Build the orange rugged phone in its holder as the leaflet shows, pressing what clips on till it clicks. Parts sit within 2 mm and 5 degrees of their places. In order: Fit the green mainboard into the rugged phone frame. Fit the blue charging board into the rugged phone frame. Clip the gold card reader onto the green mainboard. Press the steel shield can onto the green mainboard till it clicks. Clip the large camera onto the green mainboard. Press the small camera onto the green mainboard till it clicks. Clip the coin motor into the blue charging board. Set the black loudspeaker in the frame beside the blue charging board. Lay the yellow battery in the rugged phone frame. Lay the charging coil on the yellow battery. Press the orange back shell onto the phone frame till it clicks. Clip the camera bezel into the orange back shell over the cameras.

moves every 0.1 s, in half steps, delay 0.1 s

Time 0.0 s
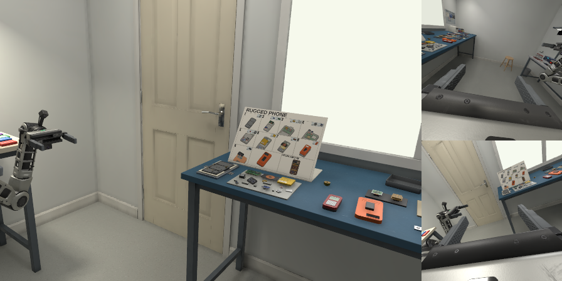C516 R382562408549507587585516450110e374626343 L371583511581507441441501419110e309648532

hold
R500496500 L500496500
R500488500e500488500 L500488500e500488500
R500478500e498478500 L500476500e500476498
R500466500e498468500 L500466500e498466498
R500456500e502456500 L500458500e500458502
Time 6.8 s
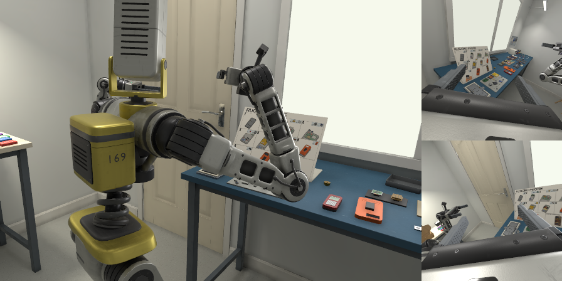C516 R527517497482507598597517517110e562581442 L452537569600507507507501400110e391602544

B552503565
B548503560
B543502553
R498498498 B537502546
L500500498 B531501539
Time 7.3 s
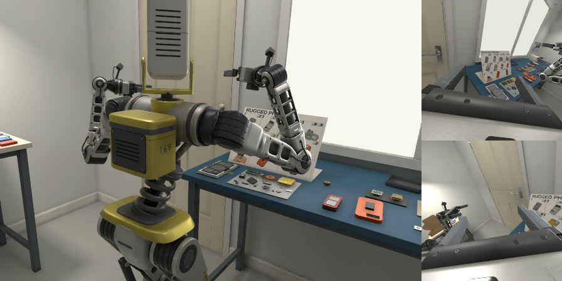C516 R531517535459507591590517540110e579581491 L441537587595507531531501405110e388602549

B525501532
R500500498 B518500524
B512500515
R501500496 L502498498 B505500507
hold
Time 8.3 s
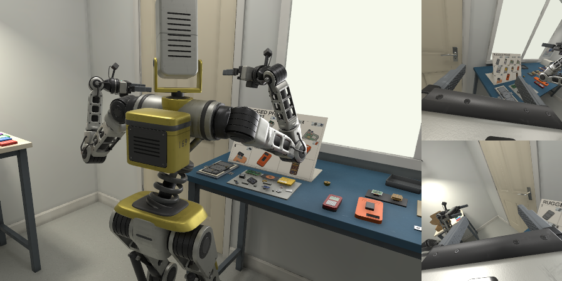C516 R530517553449507586585516550110e582581514 L435537595591507541541501409110e387602550

R503514503494500499500
R507532508486502497500
R513558513477504495500
R521584517465508492500
R529604515457512490500
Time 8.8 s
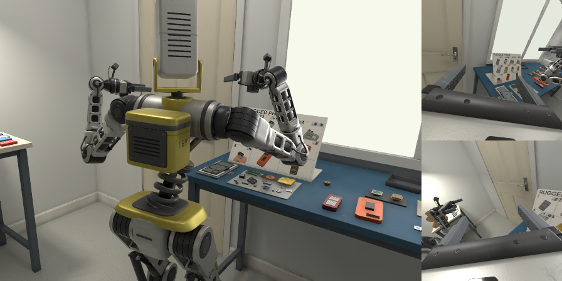C516 R532527555451520585587520545110e583583511 L435537595591507541541501409110e387602550

R537616510452514487500e533510436
R542618503450516487500e547492416
R546616496450518487500e545484418
R550610489452520485500e539476425
R553606481454522484500e528474439
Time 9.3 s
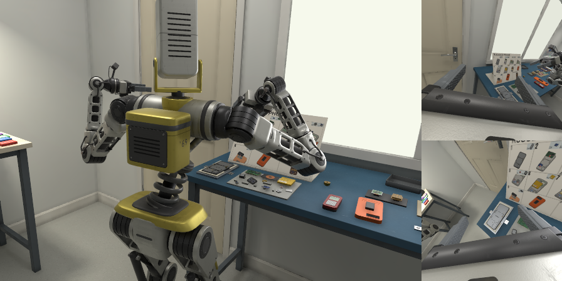C516 R543559556468562572595525520110e592584493 L435537595591507541541501409110e387602550

R557598474455524482500e529466443
R558592468455526480500e527454451
R560582460458528478500e527446453
R561572456462528479500e518454463
R557558457466524480500e511464480
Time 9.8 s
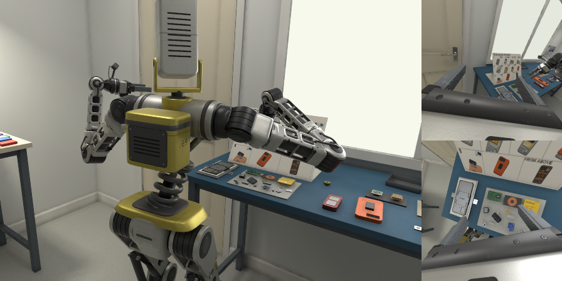C516 R561586546500591541599507485110e601571475 L435537595591507541541501409110e387602550

R548544461471520481500e509468486
R533528472481516485500e505474495
R520516484488510491500e505484497
R510506492
R502502498498502498500
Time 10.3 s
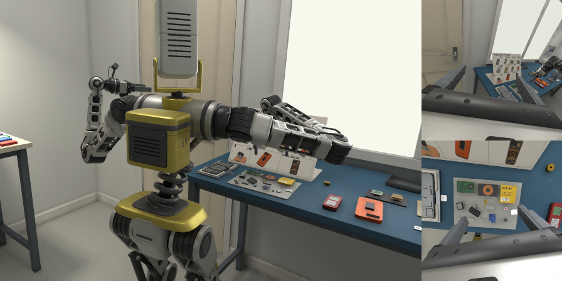C516 R569594540514596524596492473110e603566473 L435537595591507541541501409110e387602550

hold
hold
hold
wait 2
R503504515500492498500
R503510531501480496460
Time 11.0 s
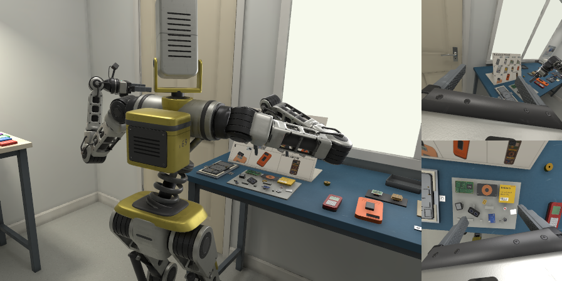C516 R569594540515596524596491473110e603566474 L435537595591507541541501409110e387602550

R499518549502466492460
R493524560503454486460
R485524558506446483479
R479524549506442481500
R473526537498442481500
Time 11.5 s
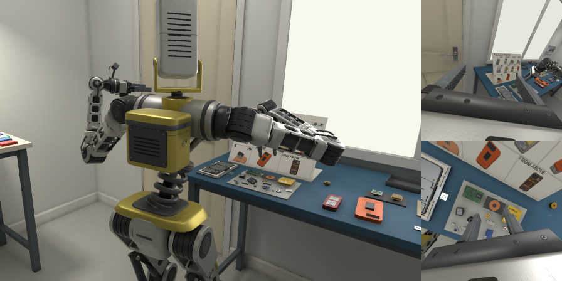C516 R567599554515593532597480513050e601570481 L435537595591507541541501409110e387602550

R469528530489442485500
R469534530477440493500
R471542530466440498500
R477548532458444503500
R479550532458448505500
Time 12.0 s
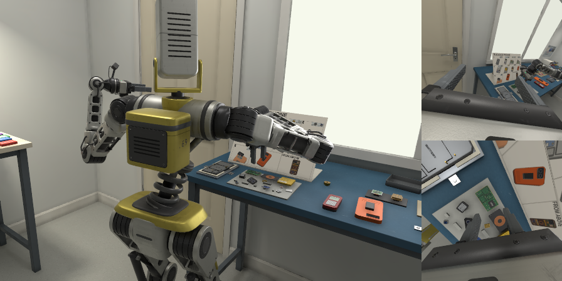C516 R559611564505599515569486571050e596573498 L435537595591507541541501409110e386602550

R486546526470460506500
R493542515485476505500
R497532505495490503500
R500520502
hold
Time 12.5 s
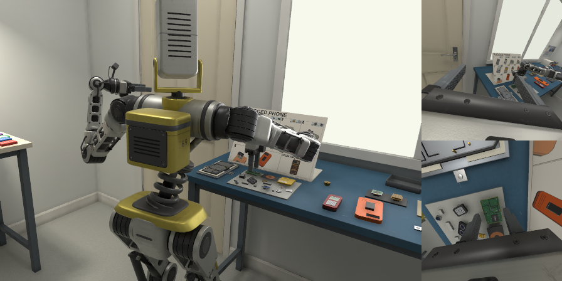C516 R557620568500600500553500585050e591575506 L435537595591507541541501409110e386602550

hold
R500500500500500500500
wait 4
R500502500
R502506498500502500500
R502512498
R500516500
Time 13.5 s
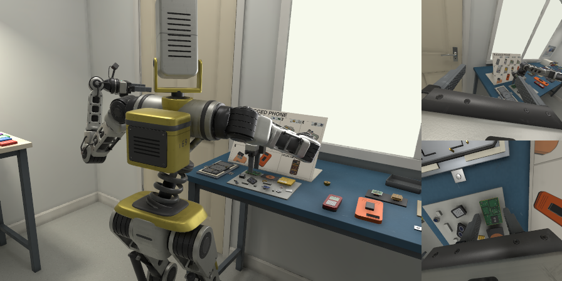C516 R557622568500600500554500584050e591576505 L435537595591507541541501409110e387602550

R500514500
R500508500
hold
hold
R500500500500500500460
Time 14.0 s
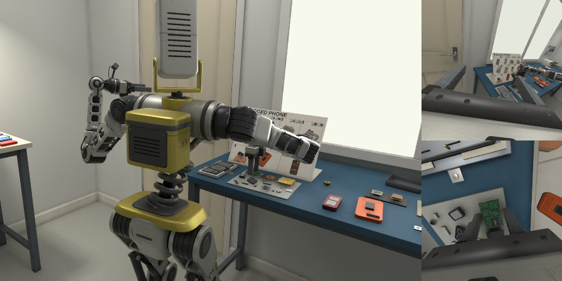C516 R557624568500600500554500584050e591577505 L435537595591507541541501409110e387602550

R500500500500500500460
R500500500500500500490
R500500500500500500490
R500500500500500500490
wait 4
R500490500
R500478502
R497464503502500498500
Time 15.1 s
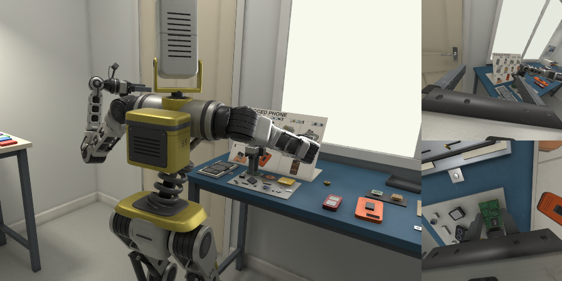C516 R557624568500600500554500584041e591577505 L435537595591507541541501409110e387602550

R490454508504500499500
R466460523511500498500
R442474540517500498500
R420488556513502499500
R407496567504502501500
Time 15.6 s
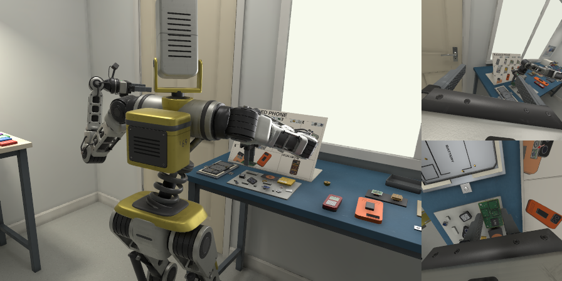C516 R550614573501600508554493584041e589574510 L435537595591507541541501409110e387602550

R407504567491502502500
R417510559485502503500
R442520540487502501500
R468528524494500501500
R488528510498500502500
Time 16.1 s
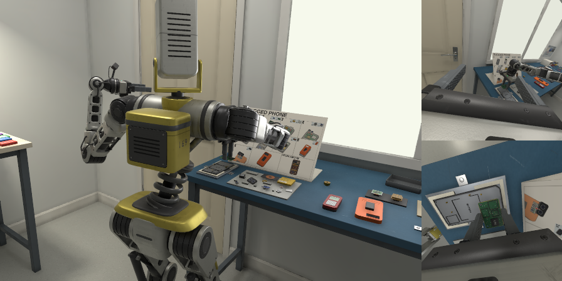C516 R527616589500600501556499583041e569573531 L435537595591507541541501409110e386602550

R497520503
R500510500
hold
hold
R500500500
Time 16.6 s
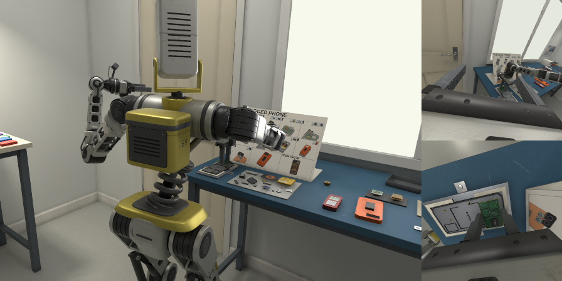C516 R525620590500600500556500583041e567574532 L435537595591507541541501409110e386602550

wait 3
R500502500
R500506500500502500500
R500510500
R498512500
R498512498
R500508500
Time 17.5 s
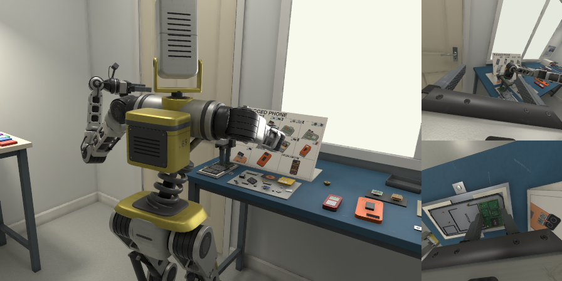C516 R525623590500600500556500583041e566576531 L435537595591507541541501409110e387602550

hold
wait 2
R500504500500500500510
R500504500500500500505
hold
hold
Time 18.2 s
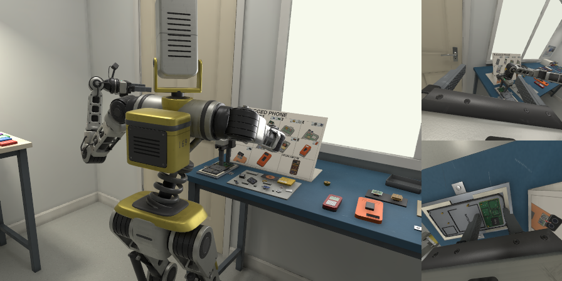C516 R525623590500600500556500583046e566576531 L435537594591507541541501409110e387602550

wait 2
R500492500
R500480500
R502462498504502501500
R506450491508506502500
R521454472520518502500
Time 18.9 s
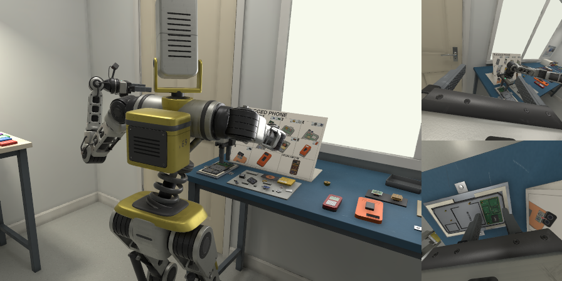C516 R525618590500600501557499582046e567574532 L435537595591507541541501409110e387602550

R536466449534534503487e573526430
R549482427541550507500
R558492415543560510500
R564498416530564511500
R566504423515564514500
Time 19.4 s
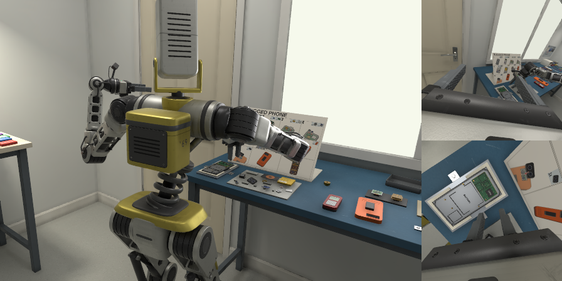C516 R536610575501595532583481553033e586580510 L435537595591507541541501409110e387602550

R571508432497564516500
R576510435479566520500
R574510416456566525500e526476448
R567506392436564531500e536442449
R551502382432558530500e534434448
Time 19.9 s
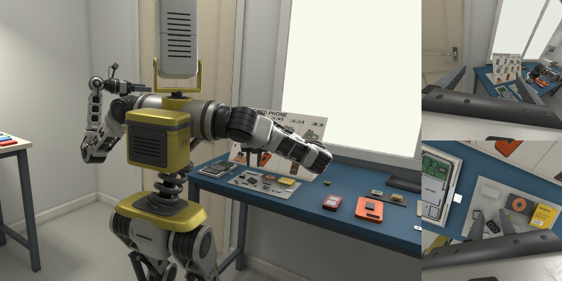C516 R558612550502599513599500488033e599575485 L435537595591507541541501409110e387602550

R533506387439550525500e522454446
R517520422462532514500
R508534465485514505500
R504534491494504501500
R502524500
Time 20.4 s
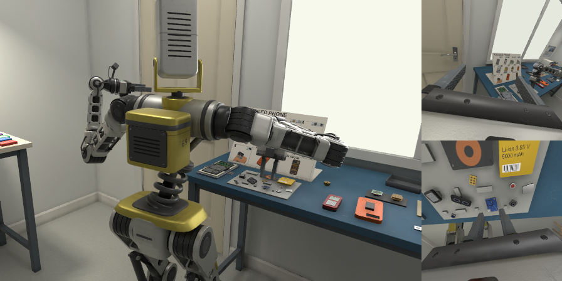C516 R565618530485597479590504456033e601570475 L435537595591507541541501409110e387602550

R500512502500500500500
hold
R500500500
hold
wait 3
R500500500500500500503
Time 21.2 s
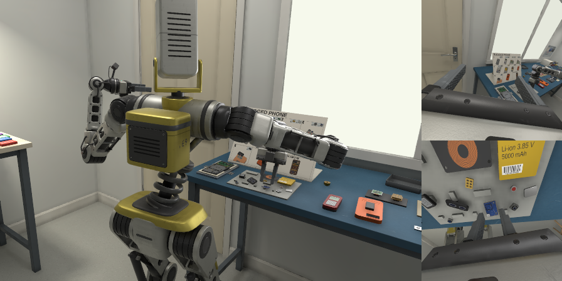C516 R565620530485596478590504456033e601571475 L435537595591507541541501409110e387602550

hold
R500502500500498498500
R500506502499496496500
R499512504499496496500
R500518502
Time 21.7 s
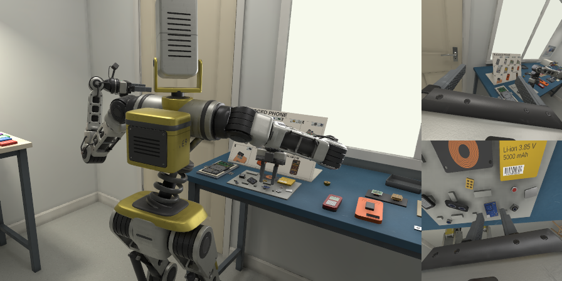C516 R565621530488597478590502457036e601571476 L435537595591507541541501409110e387602550

R500520500
R500516500
R500510500
hold
hold
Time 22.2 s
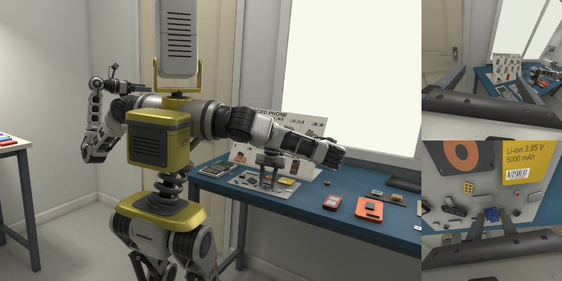C516 R565625530488597477591501458036e601573477 L435537595591507541541501409110e387602550

hold
R500500500500500500464
hold
hold
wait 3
R500490500
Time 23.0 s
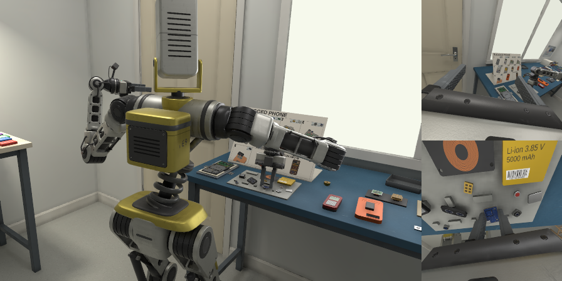C516 R565625530488597478591501458027e601573477 L435537595591507541541501409110e387602550

R500480500
R500464500
R499452504502498498500
R496454528516490491500
R489464557534480485500
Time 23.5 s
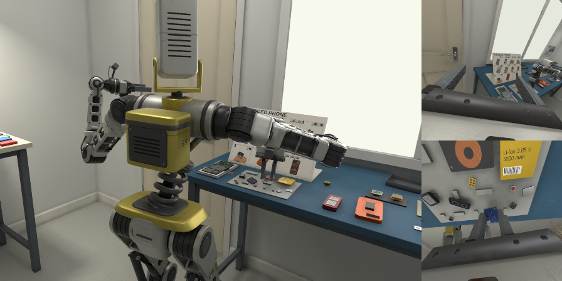C516 R564615533492598483592501461027e601570478 L435537595591507541541501409110e387602550

R469478592554464479500
R443490616565450476500
R416492608561442477500
R399490586547440482500
R390492553525438487500
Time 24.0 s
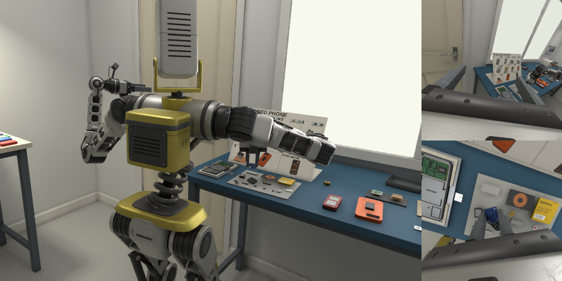C516 R550611557507595530600493500027e598573490 L435537595591507541541501409110e387602550

R388498526506438491500e464506580
R393502509485438493500
R403504503469438493500
R409506513461438491500
R415508524459440489500e418472601
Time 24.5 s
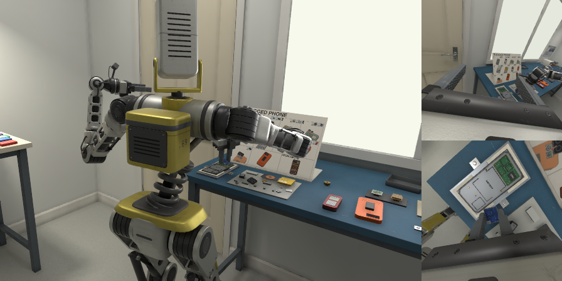C516 R521611563497597522582490557027e586575514 L435537595591507541541501409110e387602550

R428512529467450491500e426462582
R447518527481464494500
R472528516493480496500
R490534506498492500500
R498530502
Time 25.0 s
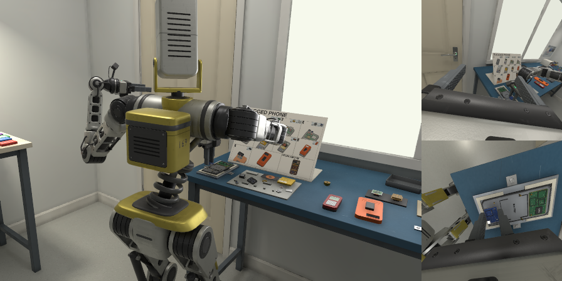C516 R506617569500600500556500583027e568569533 L435537595591507541541501409110e387602550

R500520502
hold
hold
hold
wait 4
R500504500
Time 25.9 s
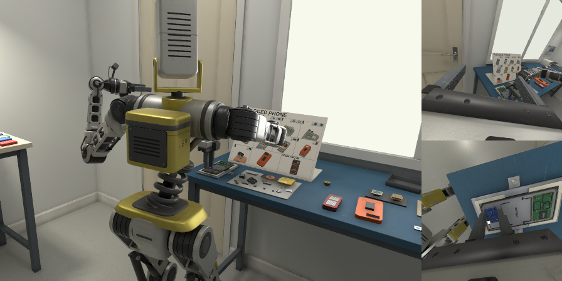C516 R506620569500600500556500583027e568571532 L435537595591507541541501409110e387602550

R500506500498500498500
R500510500
R500512500
R500512500
R500508500
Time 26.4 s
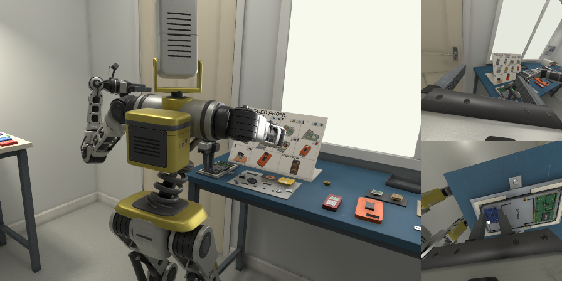C516 R506622569501600499556500583027e567572532 L435537595591507541541501409110e387602550

hold
hold
R500502500500500500510
R500502500500500500505
hold
hold
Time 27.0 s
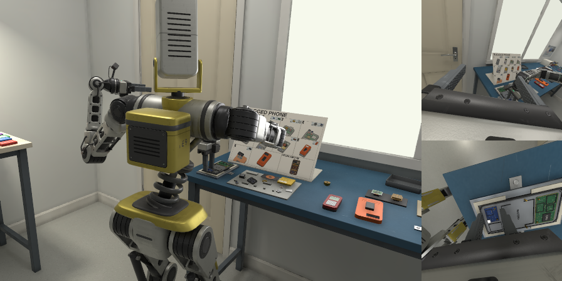C516 R506623569501600500556500583032e567573532 L435537595591507541541501409110e387602550

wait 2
R500492500
R500480500
R502462500502502500500
R507450497508506502500
R522456495522518503500
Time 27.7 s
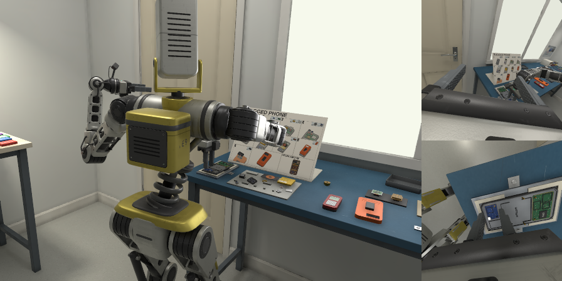C516 R506618569501600500557500582032e568570532 L435537595591507541541501409110e387602550

R539470492537534508489
R556484488544550514500
R569494487541560519500
R574500490528564521500
R574504490512564519500
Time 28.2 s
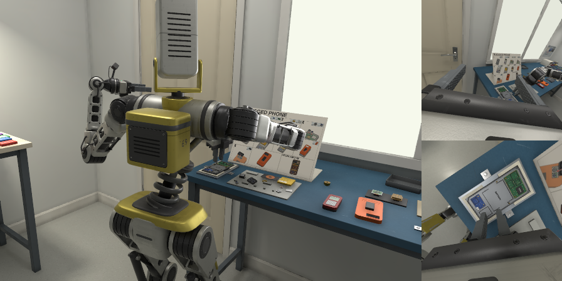C516 R519611567497595533583484553021e584571518 L435537595591507541541501409110e387602550

R576506490504564517500
R576506488500564516500
R579504487500564516500
R580502483501564515500
R579500479498564510500
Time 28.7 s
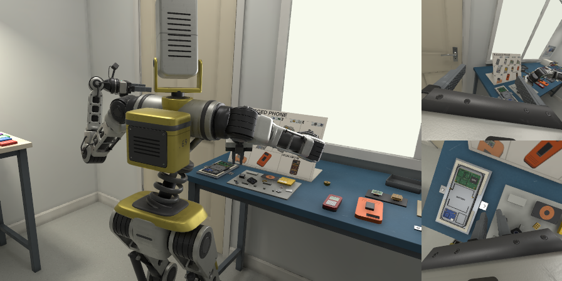C516 R540612563504592539600499493021e594574499 L435537595591507541541501409110e387602550

R576500472496564507500
R574500461496566499500
R570500452496568491500
R557504455500560490500
R547512463505550489500
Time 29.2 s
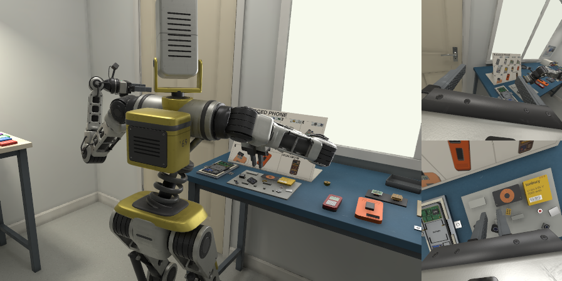C516 R561612554523593529577501436021e598574488 L435537595591507541541501409110e387602550

R530524478506532493500
R512534492503514497500
R504530499
R502520500
R500510500
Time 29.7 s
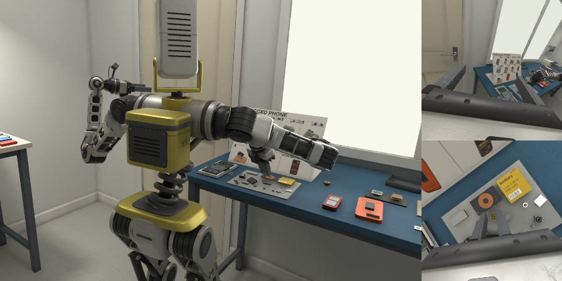C516 R568618549535591524557500418021e598576484 L435537595591507541541501409110e387602550

R500504500
hold
hold
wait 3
R500504500
R500510500
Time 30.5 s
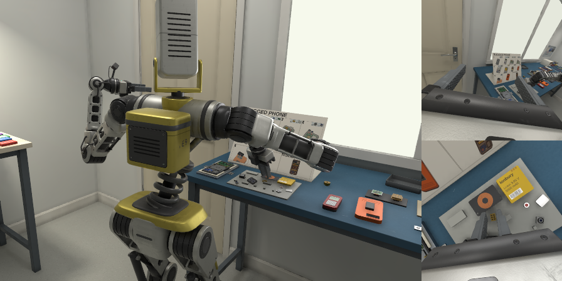C516 R568620549535591524557499418021e598577484 L435537595591507541541501409110e387602550

R500516500
R500520500
R500516500
R498512500
hold
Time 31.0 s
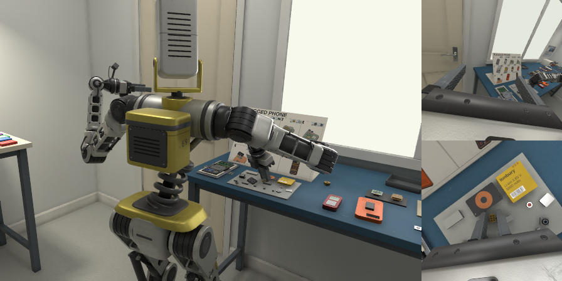C516 R568624549535591524557499418021e598578483 L435537595591507541541501409110e387602550

hold
R500500500502500500479
hold
hold
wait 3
R500490500
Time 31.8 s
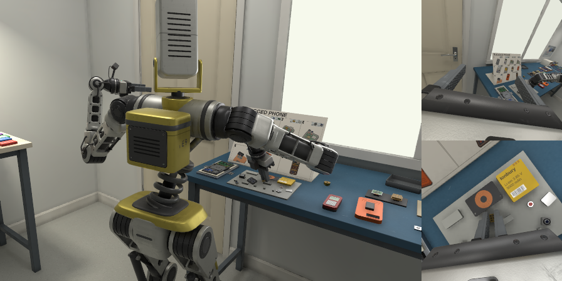C516 R568624549535590525557500418012e598578482 L435537595591507541541501409110e387602550

R500478500
R500464500
R500452502500498502500e508476508
R495454515498488508500
R486466528499476512500
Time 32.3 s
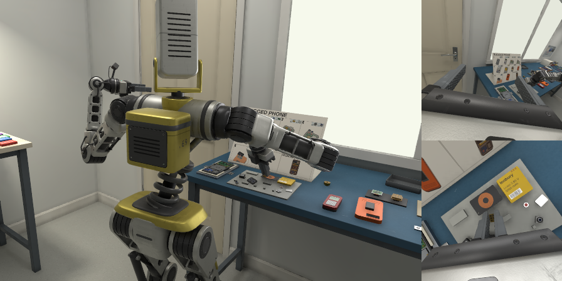C516 R568617549534591525558501419012e599575484 L435537595591507541541501409110e387602550

R472480543501460513500
R460492551502448511500
R450498548503442503500
R445502543503440495500
R444502539500440490500
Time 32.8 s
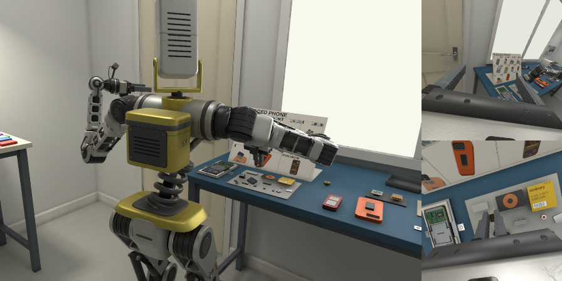C516 R559612560514593534585506448012e599573488 L435537595591507541541501409110e387602550

R447500537499442485500
R447498537500442484500
R447500537498444483500
R447500537498444483500
R448498542500442484500
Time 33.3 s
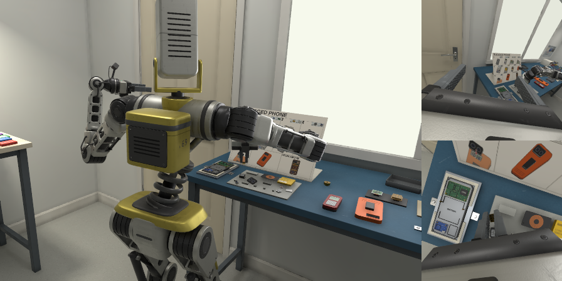C516 R544612571506592539600493501012e594574502 L435537595591507541541501409110e387602550

R450498542499442487500
R450500542495442493500
R447500544493438505500
R448502542491436514500
R454504539493440523500
